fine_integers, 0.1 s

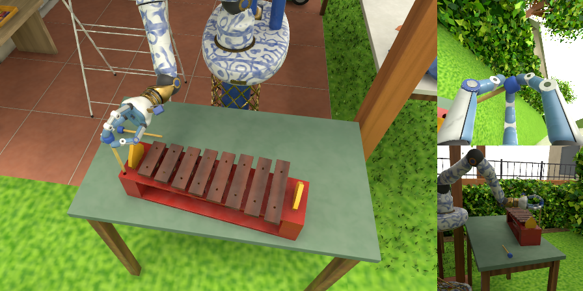R 668 -250 287, 92 -38 1, -33 -79 51, 22, tips 0 -18 146, 17 10 146, -17 10 146. Base. Camera 1114 102 901, -60 -9 -79, -16 99 0
66821,-25046,28696,18461,1315,16772,2235,0,-1815,14577,1709,1000,14594,-1693,982,14565,0,0,0

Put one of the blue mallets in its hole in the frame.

66753,-25022,28064,18333,1407,16766,794,0,-1111,14268,688,442,14106,-701,451,14089,0,-1,-1
